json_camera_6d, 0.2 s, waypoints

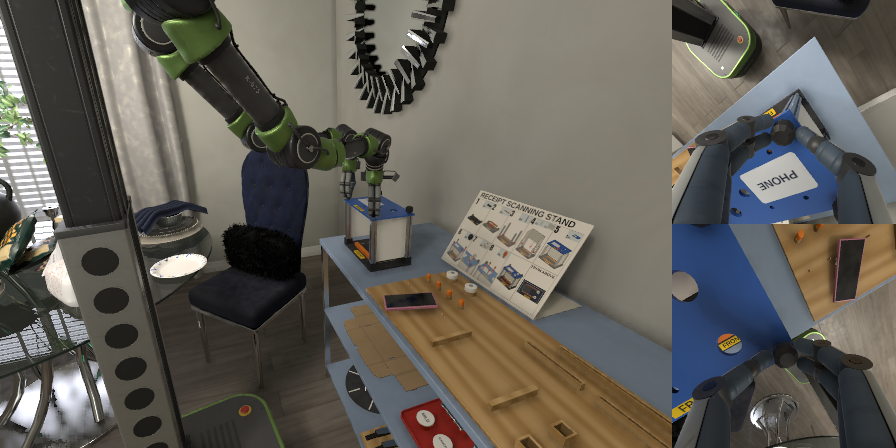R 131 -48 1140, 0 99 16, -7 16 -99, 25, tips 0 -22 145, 12 20 147, -12 21 146. L 52 -128 1362, -6 98 18, 38 -14 91, 25, tips 0 22 145, 12 -20 146, -12 -21 147. Base. Camera 582, -2 -94 -34
{"right": {"position": [0.131, -0.048, 1.140], "rotation": [0.998, 0.010, -0.067, -0.068, 0.156, -0.985], "gripper": 0.025, "thumb": [0.000, -0.022, 0.145], "index": [0.012, 0.020, 0.147], "middle": [-0.012, 0.021, 0.146]}, "left": {"position": [0.052, -0.128, 1.362], "rotation": [-0.923, -0.119, 0.366, 0.381, -0.143, 0.914], "gripper": 0.025, "thumb": [0.000, 0.022, 0.145], "index": [0.012, -0.020, 0.146], "middle": [-0.012, -0.021, 0.147]}, "base": [0.000, 0.000, 0.000]}

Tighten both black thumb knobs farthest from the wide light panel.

{"right": {"position": [0.130, -0.050, 1.138], "rotation": [0.898, -0.162, 0.409, 0.428, 0.114, -0.896], "gripper": 0.032, "thumb": [0.000, -0.025, 0.145], "index": [0.012, 0.025, 0.147], "middle": [-0.012, 0.023, 0.147]}, "left": {"position": [0.051, -0.129, 1.361], "rotation": [-0.992, 0.057, -0.112, -0.120, -0.151, 0.981], "gripper": 0.032, "thumb": [0.000, 0.025, 0.145], "index": [0.012, -0.024, 0.146], "middle": [-0.012, -0.025, 0.147]}, "base": [0.000, 0.000, 0.000]}
